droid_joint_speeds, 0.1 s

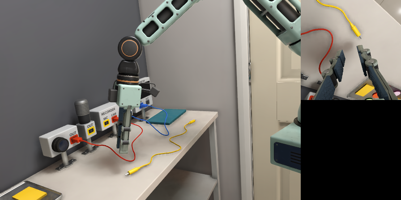R joints -29 31 23 97 -10 42 -18, 402 432 90, 8 22 -97, -95 30 -1, 31. Torso joints 330. Camera -178 712 360, 80 -55 -23, -59 -80 -13

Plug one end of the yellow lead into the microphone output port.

[0.12, 0.06, 0.17, 0.12, -0.09, 0.00, -0.55, 0.78, 0.000]
